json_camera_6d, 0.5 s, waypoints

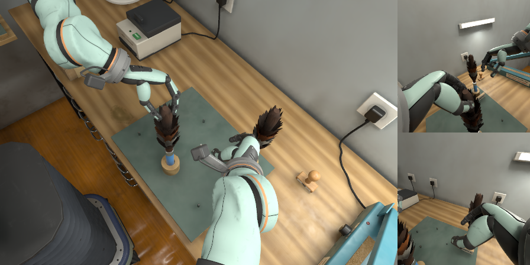R 54 27 542, -42 -4 91, 78 -52 34, 19, tips 13 18 105, 13 61 105, 5 37 62. L -68 -41 544, 27 82 51, -87 43 -24, 17, tips 13 -24 104, 17 -54 105, 3 -54 105. Base. Camera 764, 5 -49 -87
{"right": {"position": [0.054, 0.027, 0.542], "rotation": [-0.460, -0.852, -0.251, 0.781, -0.522, 0.343], "gripper": 0.019, "thumb": [0.013, 0.018, 0.105], "index": [0.013, 0.061, 0.105], "middle": [0.005, 0.037, 0.062]}, "left": {"position": [-0.068, -0.041, 0.544], "rotation": [0.411, 0.379, -0.829, -0.872, 0.429, -0.237], "gripper": 0.017, "thumb": [0.013, -0.024, 0.104], "index": [0.017, -0.054, 0.105], "middle": [0.003, -0.054, 0.105]}, "base": [0.000, 0.000, 0.000]}

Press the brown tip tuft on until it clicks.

{"right": {"position": [0.054, 0.027, 0.542], "rotation": [-0.460, -0.852, -0.251, 0.781, -0.523, 0.343], "gripper": 0.018, "thumb": [0.013, 0.018, 0.104], "index": [0.013, 0.060, 0.105], "middle": [0.005, 0.037, 0.063]}, "left": {"position": [-0.068, -0.037, 0.552], "rotation": [0.412, 0.379, -0.829, -0.872, 0.429, -0.237], "gripper": 0.003, "thumb": [0.014, -0.046, 0.096], "index": [0.016, -0.039, 0.100], "middle": [0.004, -0.045, 0.102]}, "base": [0.000, 0.000, 0.000]}
